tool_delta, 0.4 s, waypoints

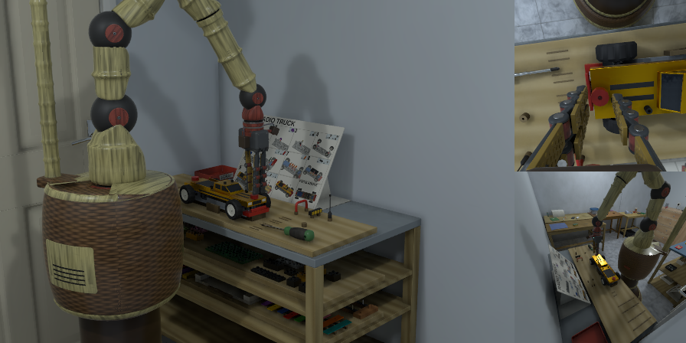R -17 572 2082, 0 100 0, -63 0 78, 32. Camera 697, 0 25 97, 100 1 0

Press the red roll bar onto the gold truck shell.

R477492489500500446490
